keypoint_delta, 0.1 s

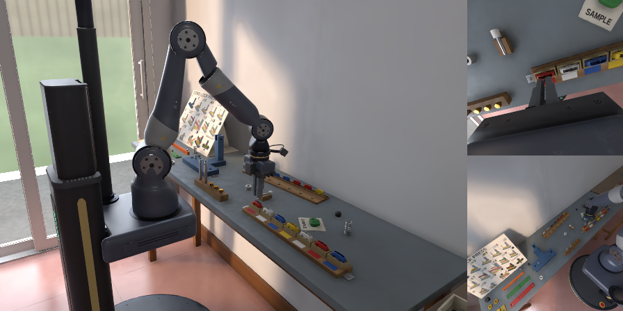R 89 495 1075, 0 100 0, 55 0 -84, 6. Base. Camera 570, 1 32 95, 100 -2 0

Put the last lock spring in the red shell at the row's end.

R500505500498500504503500497 B500500500
